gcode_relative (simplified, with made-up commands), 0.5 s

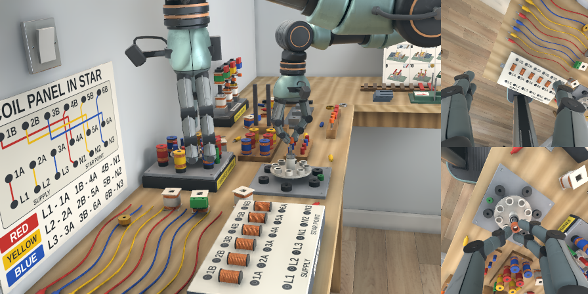R 346 -315 918, 5 4 -100, 98 19 6, 4, tips 0 -12 145, 12 14 147, -12 4 145. L 599 129 1081, 0 0 -100, 0 -100 0, 126, tips 0 75 145, 12 -74 147, -12 -74 147. Base. Camera 639 792 1288, -10 -94 -32, -99 13 -5

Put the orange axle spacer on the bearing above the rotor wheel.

T1 G91 G1 X-0.9 Y0.1 Z-12.8 A0.5 B-0.2 C0.0 S0.0
